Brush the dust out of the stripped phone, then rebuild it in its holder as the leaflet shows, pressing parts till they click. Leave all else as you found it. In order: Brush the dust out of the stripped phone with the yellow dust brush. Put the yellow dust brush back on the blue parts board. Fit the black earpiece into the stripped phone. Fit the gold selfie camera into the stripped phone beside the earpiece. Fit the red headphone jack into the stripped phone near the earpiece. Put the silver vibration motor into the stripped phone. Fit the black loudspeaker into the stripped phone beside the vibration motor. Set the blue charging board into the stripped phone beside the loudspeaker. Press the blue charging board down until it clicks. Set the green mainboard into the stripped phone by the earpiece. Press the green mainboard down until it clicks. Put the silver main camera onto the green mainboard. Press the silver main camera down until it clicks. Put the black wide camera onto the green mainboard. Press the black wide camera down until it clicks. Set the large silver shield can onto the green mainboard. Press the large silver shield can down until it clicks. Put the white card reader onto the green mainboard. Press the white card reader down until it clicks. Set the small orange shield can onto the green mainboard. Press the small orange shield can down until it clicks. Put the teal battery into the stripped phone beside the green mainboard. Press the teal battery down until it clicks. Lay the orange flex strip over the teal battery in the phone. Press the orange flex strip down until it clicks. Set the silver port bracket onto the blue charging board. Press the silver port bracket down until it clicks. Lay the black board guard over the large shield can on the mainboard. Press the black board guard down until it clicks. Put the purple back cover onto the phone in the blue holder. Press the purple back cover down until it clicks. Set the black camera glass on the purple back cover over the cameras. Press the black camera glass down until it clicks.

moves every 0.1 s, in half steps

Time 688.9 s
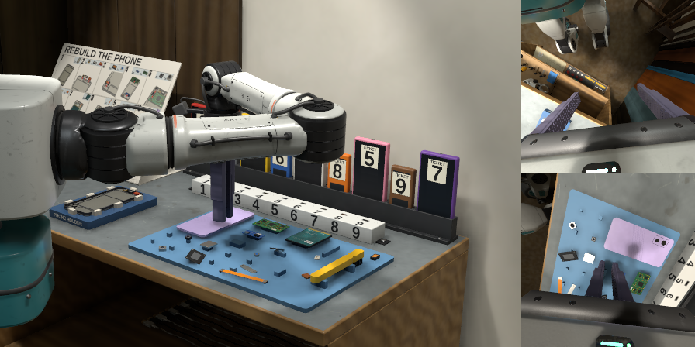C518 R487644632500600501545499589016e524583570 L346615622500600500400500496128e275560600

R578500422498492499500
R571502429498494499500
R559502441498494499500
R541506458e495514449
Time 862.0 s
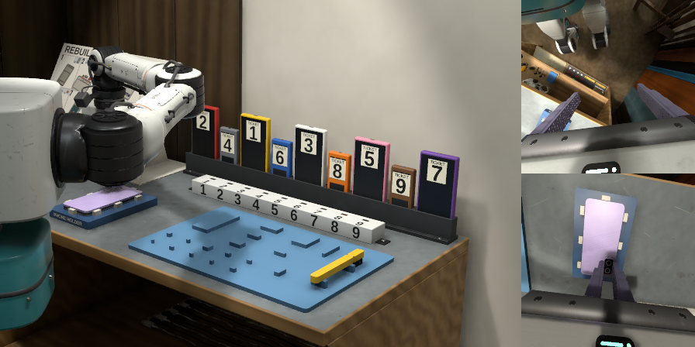C518 R423648690500600500421500561017e466583629 L346615622500600500400500496128e275560600

R500510500
hold
R500502500
hold
hold
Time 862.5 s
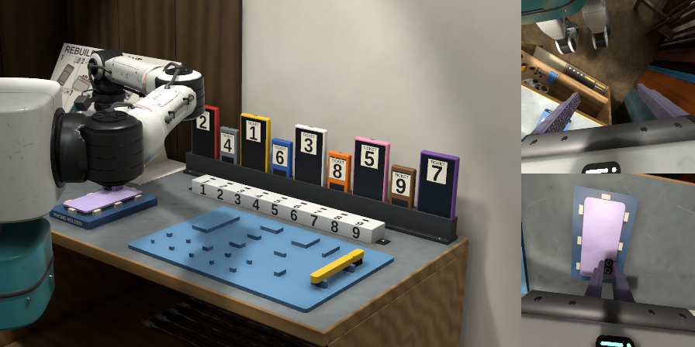C518 R423650690500600500421500561017e466583629 L346615622500600500400500496128e275560600

R500500500500500500504
hold
R500492500
R500476500
R500474500
R500486500
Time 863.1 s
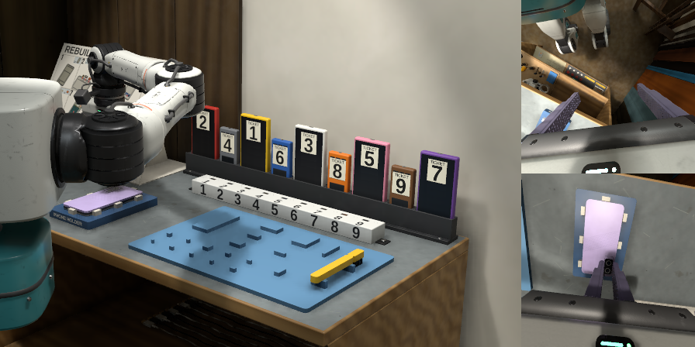C518 R423646690500600500421500561017e466581629 L346615622500600500400500496128e275560600

hold
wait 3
R500500500500500500478
hold
hold
